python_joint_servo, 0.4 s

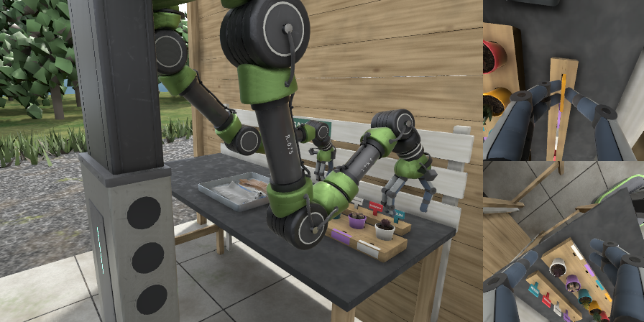R joints 7 8 120 -14 -90 -163, 525 -298 987, 0 1 -100, -88 48 0, 79, tips 0 -49 145, 12 48 146, -12 47 147. L joints -6 38 59 -5 -57 -172, 757 156 903, 0 0 -100, 100 1 0, 0, tips 0 8 145, 12 -9 146, -12 -9 147. Torso joints 654. Base. Camera -288 -658 1320, 58 78 -25, 80 -60 -1
right.servo_j([0.116, 0.139, 2.099, -0.239, -1.576, -2.839])
right.gripper.move(0.079)
right.move_thumb(0.000, -0.049, 0.145)
right.move_index(0.012, 0.048, 0.146)
right.move_middle(-0.012, 0.047, 0.147)
left.servo_j([-0.107, 0.667, 1.021, -0.087, -0.992, -3.004])
left.gripper.move(0.000)
left.move_thumb(0.000, 0.008, 0.145)
left.move_index(0.012, -0.009, 0.146)
left.move_middle(-0.012, -0.009, 0.147)
torso.move(0.654)
base.move(0.000, 0.000, 0.000)

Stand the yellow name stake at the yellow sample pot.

right.move_thumb(0.000, -0.048, 0.145)
right.move_middle(-0.012, 0.048, 0.147)
left.servo_j([-0.112, 0.661, 1.109, -0.099, -1.078, -2.987])
left.move_thumb(0.000, -0.005, 0.139)
left.move_index(0.012, 0.000, 0.143)
left.move_middle(-0.012, 0.002, 0.143)
